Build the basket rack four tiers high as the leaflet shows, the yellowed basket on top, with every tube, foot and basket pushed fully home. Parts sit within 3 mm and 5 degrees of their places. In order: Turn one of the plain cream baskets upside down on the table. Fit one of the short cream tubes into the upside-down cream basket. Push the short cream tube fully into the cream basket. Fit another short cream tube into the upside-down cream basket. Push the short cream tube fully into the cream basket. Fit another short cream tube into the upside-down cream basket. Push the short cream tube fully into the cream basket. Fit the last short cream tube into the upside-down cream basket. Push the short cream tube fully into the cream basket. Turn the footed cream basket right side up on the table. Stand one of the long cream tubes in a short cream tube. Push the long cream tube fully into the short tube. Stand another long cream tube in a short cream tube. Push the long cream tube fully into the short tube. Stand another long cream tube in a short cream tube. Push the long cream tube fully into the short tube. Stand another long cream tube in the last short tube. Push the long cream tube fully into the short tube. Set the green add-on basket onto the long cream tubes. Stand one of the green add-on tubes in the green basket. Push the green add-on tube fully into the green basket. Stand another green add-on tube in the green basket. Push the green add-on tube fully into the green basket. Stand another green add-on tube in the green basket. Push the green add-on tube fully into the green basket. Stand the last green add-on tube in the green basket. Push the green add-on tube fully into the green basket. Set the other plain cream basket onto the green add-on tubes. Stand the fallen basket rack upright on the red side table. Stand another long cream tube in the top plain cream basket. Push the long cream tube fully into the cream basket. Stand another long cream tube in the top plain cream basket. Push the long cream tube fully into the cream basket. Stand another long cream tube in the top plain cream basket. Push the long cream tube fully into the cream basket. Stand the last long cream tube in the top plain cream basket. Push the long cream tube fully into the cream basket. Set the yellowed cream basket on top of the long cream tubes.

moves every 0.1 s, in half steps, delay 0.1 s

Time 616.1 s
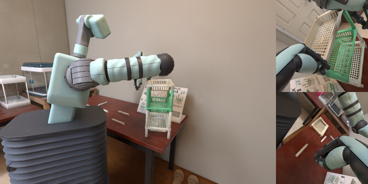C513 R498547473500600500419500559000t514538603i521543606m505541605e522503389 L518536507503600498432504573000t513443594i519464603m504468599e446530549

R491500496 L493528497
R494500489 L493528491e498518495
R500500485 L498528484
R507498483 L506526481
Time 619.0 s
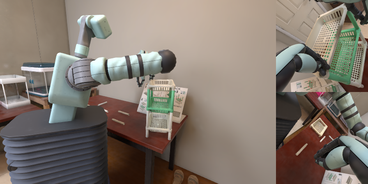C513 R504539469500600501419500559000t514538603i521543606m505540605e521499385 L525534503501600499432501573000t511444596i518463604m504469599e451527546

R557498463498500499500 L555530460t503502501i499506497m500498501
R533508479 L531534476t502505503i499503498m500495503
R513516495 L513538495t503500501i498504498m500496503e509530482
R507520503 L507544503t504494497i498506497m500498502
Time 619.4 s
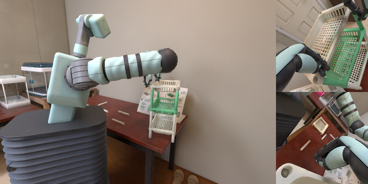C513 R513539462500600500419500559000t514538603i521543606m505540605e522498380 L534536496501600500432501573000t512444595i518466601m504472596e460527537

R509522504 L511548505
R511522505 L511550505m499496506
R511520505 L511552505i499502499
R507504503 L507504503499500502500m500495507
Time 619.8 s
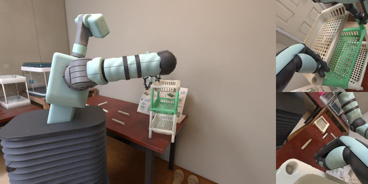C513 R514544462501600500419500559000t514538603i521543606m505540605e522501380 L534537495503600500432502573000t511444595i517469600m504475593e460529536

Lm501494507
Lt501513507i501495503m502488509
hold
Lt501512507m501489508
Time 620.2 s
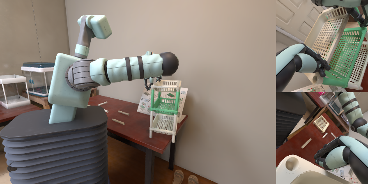C513 R515544463500600500419500559000t514538603i521543606m505540605e522501380 L535536496502600500432501573000t512443595i519465603m504472596e461528536

L498510499500500500500t502510506i499499500m501491507
R501490498 L501516498t501507505i499502499m501493505
R498472495 L500524500500500504500t502505504i498504498m500495504
R496470494 L500532500501502507500t502504503i498505498
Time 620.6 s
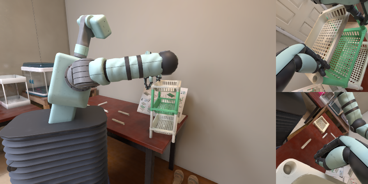C513 R515542463500600500419500559000t514538603i521543606m505540605e522500380 L535536496503600500432502573000t512443595i519462604m504471597e460528536

R499490497 L502540501t502505504i498504498
R504512500 L504544502500500504500t503502502i498506497m500495504
R509522504 L505548504t504499501i498505497m499495505
R511522505 L507552505t504500501m500494507
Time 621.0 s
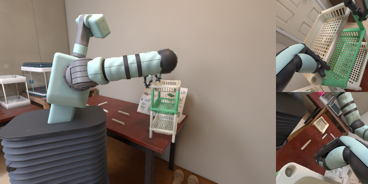C513 R514541462500600500419500559000t514538603i521543606m505540605e522499379 L535537495502600499432502574000t511443594i518465603m503474593e461528536

R509520504 L506554507t502509506i500499500m502489510
R504498502 L506502502500500500500t502511507i500498501m503488511
Lt502509506i500498501m502488510
Lt501513507i500497501m502489508
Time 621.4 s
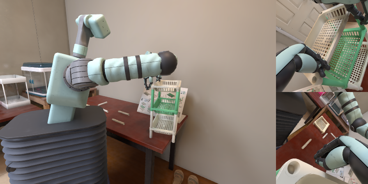C513 R515543462500600500419500559000t514538603i521543606m505540605e522501380 L536536495503600500432503574000t512443595i519464603m504472597e461528536

R496496498 Lt501515508i500497501m501489507
Lt501512507i499500500m501491507
R498498499 L498512499t502507505i498503498m501493505
R498486499 L497520501500500504500t502506504i498504498m501494504
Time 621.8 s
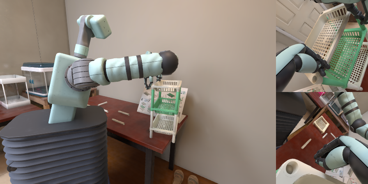C513 R515542462500600500419500559000t514538603i521543606m505540605e522500380 L536536496503600499432503574000t512443595i519462604m504471598e461528536

R494474498 L495530502502500510500t502505504
R496486498 L495536502t502502502i499505498m501496504
R500506500 L499542502t502502502m501496504
R506518502 L504548502t501506504i499503498m502493505
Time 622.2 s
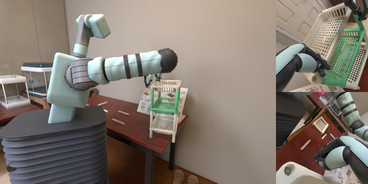C513 R514539462501600500419500559000t514538603i521543606m505540605e522499379 L534537496501600499432501573000t513442594i519465603m502473595e461527536

R511522505 L507550505t500518509i501494502m503486510
R511522505 L507552505t501514508i501495502m503487510
R509520504 L504552506t503496498i498504498m501495506
R505496504 L505504504499500502500
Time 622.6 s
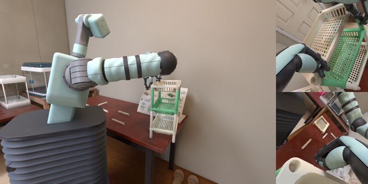C513 R514544462500600500419500559000t514538603i521543606m505540605e522501380 L535537495502600500432501574000t512442594i518467601m503474593e461528536

R503488503
R500492500 Lt502501502i499503499m502494506
L496508500t501504503i499502499m502493506
Lt500508505i499500500m502491507
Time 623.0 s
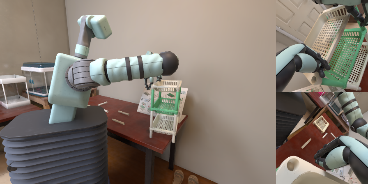C513 R515543463500600500419500559000t514538603i521543606m505540605e522501380 L536537495501600499432502574000t514442594i519465603m502473595e461527536

R500500500 L499510502t499521510i501494503m503485510
R503516503 L502520505t502503503i498503499m501493506
R503532508 L504532510t502501501i498505498m500495504
R498526510 L499536513t502504503i498503498m501494505
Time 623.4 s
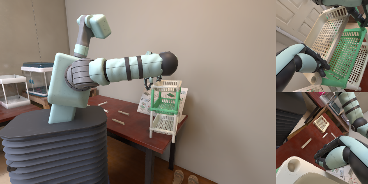C513 R515545463500600500419500559000t514538603i521543606m505540605e522501380 L536537495502600499432502574000t512441594i519464603m504473596e461527536

R494512510 L492534514t501517509i500497501m502487509
R491504501 L491532507501500503500t500518510i500496502
R493500491 L493532497t502503503i499503499m502493507
R499500487 L498532488t502501502i498504498m501494506
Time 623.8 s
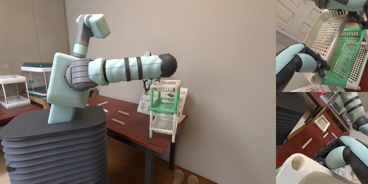C513 R513547463501600500419500559000t514538603i521543606m505540605e522503381 L534537496503600499432503574000t512441594i518465603m503474594e459528537

R506500485 L506532485t502505504i499502499m501492507
R514498488 L512530488t503503503i499502499
R518498494 L516530493t504501501i500503498m499492507
R518498503 L514532502t503506504i501500500m501490508
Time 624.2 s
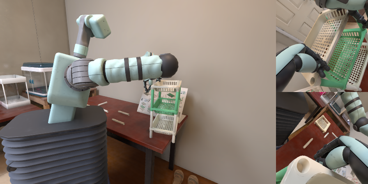C513 R515547461500600500419500559000t514538603i521543606m505540605e522503378 L535537494503600499432503573000t511442594i517467602m503475594e461528536

R515498511 L513532510t502508505i500498501m502489509
R507500514 L507532516t501507504
R498502514 L499532517t502506504i500499501m502490509
R495502507 L498532510t503502502i499502499m501492507
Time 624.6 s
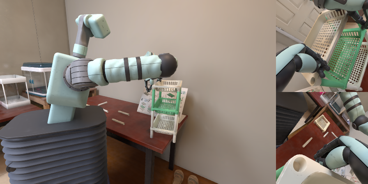C513 R516547462500600500419500559000t514538603i521543606m505540605e522503381 L536537495503600499433503574000t512441594i518466602m503474594e461528535

R494500498 L497532503t503501501i499503498m501493506
R497500497 L497532503t503502502i499503499m500492507
Lt503500500i499504498m500494506
Lt503500501m500493507
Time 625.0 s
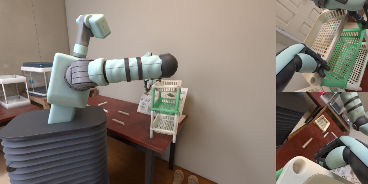C513 R515547462500600500419500559000t514538603i521543606m505540605e522503380 L536537495503600499433503574000t511441594i518466602m505475593e461528536

hold
R501502503 Lt505497499i499505497m499494506
R504516506 L504532510
R507530509 L505534515t505498499
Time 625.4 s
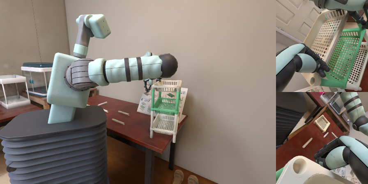C513 R515548462500600500419500559000t514538603i521543606m505540605e522503380 L536537495503600499433502574000t511441594i517467601m505475593e461528536

R500524511 L499534517t504501501i499502499m499493507
R492510510 L492534514m499492507
R488502502 L491534507
R490500492 L492534499t504499500i499504498m500494507
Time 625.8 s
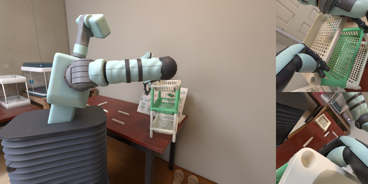C513 R514552464500600500419500559000t514538603i521543606m505540605e522506382 L534537496503600499433502574000t511441593i516467601m505475593e460528537

R499500487 L499534493t505497499i499505498m499494507
R508500486 L506534490
R514500488 L514534488t503506504i500499500m501490509
R518498494 L516534492t501517509i501495502m502485511
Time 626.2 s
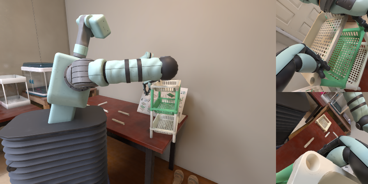C513 R514552461501600500419500559000t514538603i521543606m505540605e523506379 L535538495503600499432503573000t512441594i518466602m503476593e460528537

R518498503 L514534502
R514500512 L511534509t503502502i499502499m501491508
R507502516 L507534514i499502499
R499502513 L500534515
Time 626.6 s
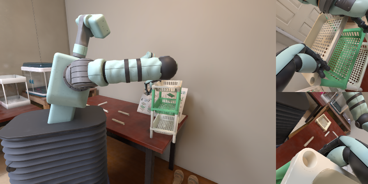C513 R516552462501600500419500559000t514538603i521543606m505540605e522506380 L536537495503600499433503574000t512441594i518467602m503475593e461528535

R496500505 L498534510t503503503
R494500498 L497534503
R497500497 L497534503t503504503i500501499
R500500500 Lt502506504m501490508
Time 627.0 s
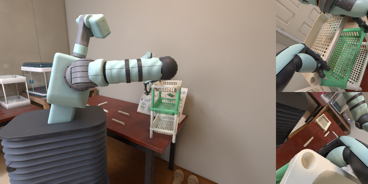C513 R515552462501600500419500559000t514538603i521543606m505540605e522506380 L536537495503600499433503574000t512441594i518467602m503475593e461528536

Lt502505504m501491508
Lt503501501i499502499m501493507
Lt503500501
R500476500 L500538506t503500500
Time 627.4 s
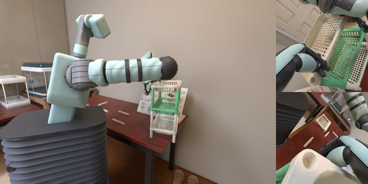C513 R515552462500600500419500559000t514538603i521543606m505540605e523506380 L535537495503600499432503574000t512441594i518467601m506475593e460528536

R496440498 L496544509t504498499i498503498
R496426498 L496530509t504499500i499502499
R501434503 L499506508t504498499m497493507
R503438503 L502478505t504499500
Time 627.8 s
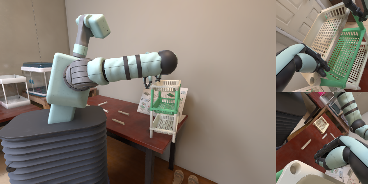C513 R514540462501600500419500559000t514538603i521543606m505540605e522500379 L535537495503600500433502574000t511440593i518467601m507475594e460528537

R500430500 L501448503t503505504i499501500m499492507
R494442498 L494444500t501510506i499500500m501493505
R491472496 L490468498t500515508i500499501m501491506
R494494498 L494490498t500516508i500499500m501490505
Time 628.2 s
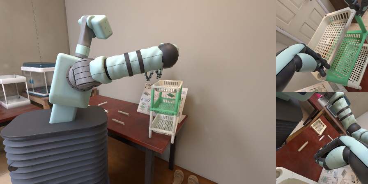C513 R514528462500600500419500559000t514538603i521543606m505540605e521493380 L535529496501600500432501574000t513442595i519462604m504471599e461522537

Lt500516508m501490505
Lt500520509i499499500m501488506
Lt500517508i499501500m501489506
hold
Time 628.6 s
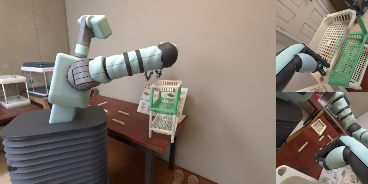C513 R514528462500600500419500559000t514538603i521543606m505540605e520493380 L535529496501600499432501574000t512444596i520458605m504470599e461521537

R495500496 L499498497t500519507i500499500m500489505
Lt499519508i501499500
Lt499519508i501499500
Lt498516508i501499500m499491504
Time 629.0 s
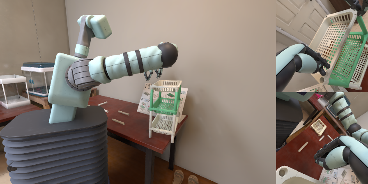C513 R514528462500600500419500559000t514538603i521543606m505540605e520493380 L535529496501600499432501574000t513444595i520461604m504468599e461521537

Li501498500
R494498500 L493498501t498515508i502498500
R481494509 L481494509t498515508m499493503
R464490520 L464490520i502498500e482508518
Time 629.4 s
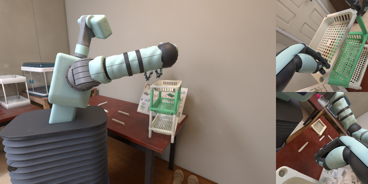C513 R513528462500600500419500559000t514538603i521543606m505540605e520493380 L534529496501600500432501574000t512449599i521461603m504464601e461521537

R446486532 L446486532m499496502
R435488538 L436488539501500503500t497510503i501498500m499495502
R442500535 L442500535t497509503
R460516524 L458516524
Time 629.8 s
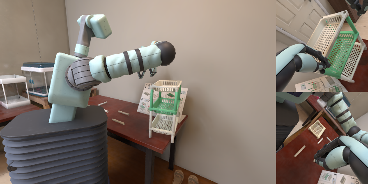C513 R500526470501600499419501559000t514538603i521543606m505540605e520491387 L522527504501600500432501574000t513454603i522459603m503462601e451522547

R478536511 L480536511t497507502i500499500m500496502
R493546501 L495546502
R499538497 L499538497m500497502
R500524496 L496522498
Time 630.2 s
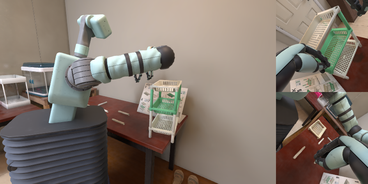C513 R498534472500600500419500559000t514538603i521543606m505540605e520495388 L519535506500600500432500574000t513455603i522459603m504462601e447527548

R497508497 L496508498t497506502
hold
hold
hold
Lt497507502
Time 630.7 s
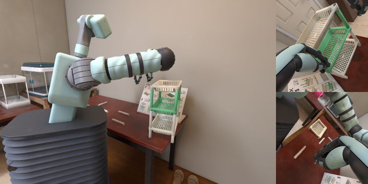C513 R498536472500600500419500559000t514538603i521543606m505540605e521497388 L519537506500600500432500574000t513455603i522459603m504462601e446529549

hold
L499496497m500497502
R499496497 L499494497i501500501
Lt496507502
hold
Lt496507502i500499500m501496502
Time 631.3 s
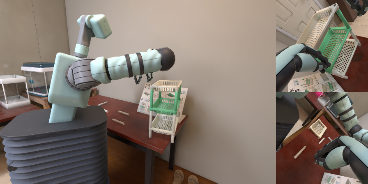C513 R498536472500600500419500559000t514538603i521543606m505540605e521497388 L519537506500600500432500574000t513455603i523459604m504462601e447529548

Lt496508502
hold
Lt495507502i501499500
hold
hold
Lm500497502
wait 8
Li501499501
hold
Lt494507501
Rt500501499
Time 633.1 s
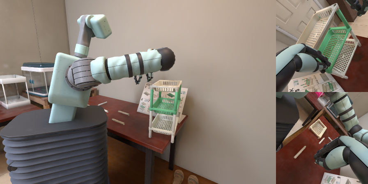C513 R498536472500600500419500559000t514538603i521543606m505540605e521497388 L519537506500600500432500574000t514456603i523458604m504462601e447529548

Lt494508502
Lt495505501i501500500m500498501
R499500497 L497498497m500497501
R501510498 L497504497t494507502i501499500m500496502
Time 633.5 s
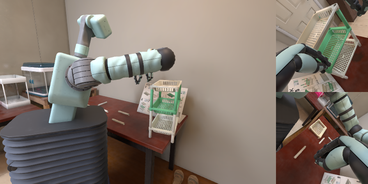C513 R498536472500600500419500559000t514537602i521543606m505540605e521497388 L519537506500600500432500574000t514456603i523458604m504462601e447529548

R500518500502500501500 L497510497t495505501i501500499m500497501
R500518500 L497512497i501500500
R500516500 L499514497t495507501i501499500m500496502
R500516500 L500516500t495505501i501500500m500497502
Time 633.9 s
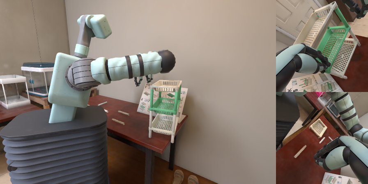C513 R498540472500600500419500559000t514537602i521543606m505540605e521499388 L519540506500600500432500574000t514456602i523458604m504462600e446530548

R502518501 L502518501e504520491
R503516499 L504516502m500497502e506520490
R503514499 L502516501
R502512501 L500514500
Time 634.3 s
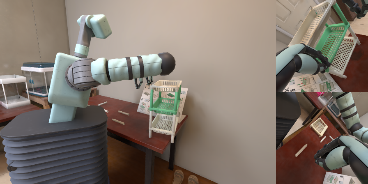C513 R499544472500600500419500559000t514537602i521543606m504540605e521501388 L520544506500600500432500574000t513456602i523458604m504462600e446534548

R500508500 L502510501
R500506500t500502500 L503506499
R500506500 L501504498
R503502503 L501502503
